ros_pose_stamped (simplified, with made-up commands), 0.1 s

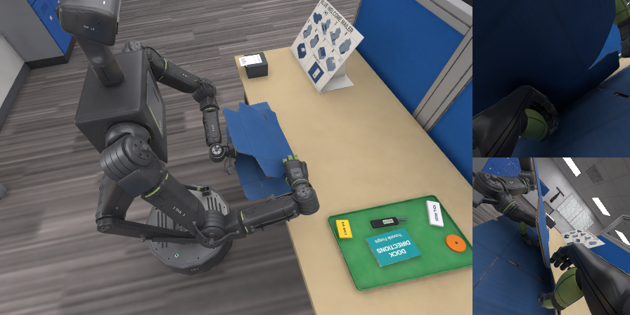R 504 -163 839, 14 42 -90, 4 90 43, 62, tips 15 9 125, 20 87 125, 4 85 125, -12 85 122, -27 84 111. L 470 -3 797, 77 5 -63, -63 -4 -78, 0, tips 17 -42 122, 21 -55 124, 4 -57 124, -12 -61 122, -28 -63 109. Base. Camera 271 -638 1664, 5 58 -81, 98 -19 -7
right_pose: {position: {x: 0.5037, y: -0.1627, z: 0.8393}, orientation: {x: 0.037, y: 0.973, z: 0.218, w: 0.062}}
right_gripper: {position: 0.0618}
right_thumb: {thumb_x: 0.0149, thumb_y: 0.0091, thumb_z: 0.1246}
right_index: {index_x: 0.0197, index_y: 0.0869, index_z: 0.1250}
right_middle: {middle_x: 0.0040, middle_y: 0.0848, middle_z: 0.1254}
right_ring: {ring_x: -0.0124, ring_y: 0.0850, ring_z: 0.1217}
right_little: {little_x: -0.0267, little_y: 0.0837, little_z: 0.1107}
left_pose: {position: {x: 0.4705, y: -0.0034, z: 0.7973}, orientation: {x: -0.658, y: 0.619, z: -0.295, w: 0.312}}
left_gripper: {position: 0.0000}
left_thumb: {thumb_x: 0.0166, thumb_y: -0.0418, thumb_z: 0.1216}
left_index: {index_x: 0.0210, index_y: -0.0551, index_z: 0.1239}
left_middle: {middle_x: 0.0042, middle_y: -0.0566, middle_z: 0.1238}
left_ring: {ring_x: -0.0124, ring_y: -0.0610, ring_z: 0.1219}
left_little: {little_x: -0.0277, little_y: -0.0628, little_z: 0.1094}
base: {forward: 0.0000, left: 0.0000, turn_left: 0.000}

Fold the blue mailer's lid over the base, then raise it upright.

right_pose: {position: {x: 0.5017, y: -0.1615, z: 0.8339}, orientation: {x: 0.034, y: 0.975, z: 0.212, w: 0.060}}
right_gripper: {position: 0.0590}
right_thumb: {thumb_x: 0.0147, thumb_y: 0.0098, thumb_z: 0.1248}
right_index: {index_x: 0.0227, index_y: 0.0809, index_z: 0.1250}
right_middle: {middle_x: 0.0040, middle_y: 0.0850, middle_z: 0.1254}
right_ring: {ring_x: -0.0125, ring_y: 0.0845, ring_z: 0.1218}
right_little: {little_x: -0.0278, little_y: 0.0871, little_z: 0.1088}
left_pose: {position: {x: 0.4712, y: -0.0024, z: 0.7962}, orientation: {x: -0.658, y: 0.620, z: -0.292, w: 0.312}}
left_gripper: {position: 0.0059}
left_thumb: {thumb_x: 0.0155, thumb_y: -0.0366, thumb_z: 0.1235}
left_index: {index_x: 0.0210, index_y: -0.0573, index_z: 0.1251}
left_middle: {middle_x: 0.0041, middle_y: -0.0582, middle_z: 0.1245}
left_ring: {ring_x: -0.0125, ring_y: -0.0613, ring_z: 0.1220}
left_little: {little_x: -0.0277, little_y: -0.0633, little_z: 0.1094}
base: {forward: 0.0002, left: 0.0001, turn_left: 0.000}
